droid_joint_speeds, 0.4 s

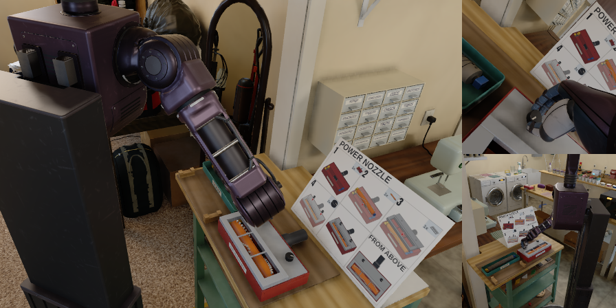R joints -12 44 -33 97 -12 -58 95, 322 -313 71, 0 1 -100, 75 -66 0, 17, tips 13 25 104, 20 53 105, 5 54 104, -8 36 47, -18 35 42. Torso joints 934. Base. Camera -481 -496 854, 78 29 -56, 37 -93 4

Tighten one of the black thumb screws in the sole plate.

[0.06, -0.20, 0.10, -0.06, 0.00, -0.39, 0.25, 0.97, -0.003, -0.019, 0.006, 0.002, 0.012, 0.004, 0.001, 0.009, 0.003, 0.000, 0.000, 0.000, 0.000, 0.000, 0.000, 0.001, 0.000, 0.000, 0.000]
